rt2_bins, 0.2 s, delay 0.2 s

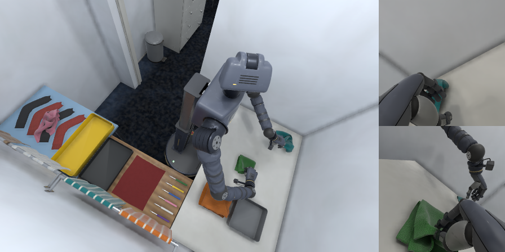R 457 -49 833, -4 37 -93, -8 93 37, 0, tips 17 38 124, 22 52 126, 4 48 125, -13 47 122, -27 49 109. L 574 232 888, 24 8 -97, -92 -31 -26, 28, tips 15 -25 125, 21 -69 125, 4 -68 125, -12 -68 122, -27 -71 109. Base. Camera 48 -497 2085, -10 38 -92, 85 51 12

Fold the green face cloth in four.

0 128 128 128 128 128 128 255 128 128 128 128 128 128 128 128 128 128 128 128 128 128 128 128 128 128 128 128 128 180 128 128 128 128 128 128 128 128 128 128 128 128 128 128 128 128 128 128
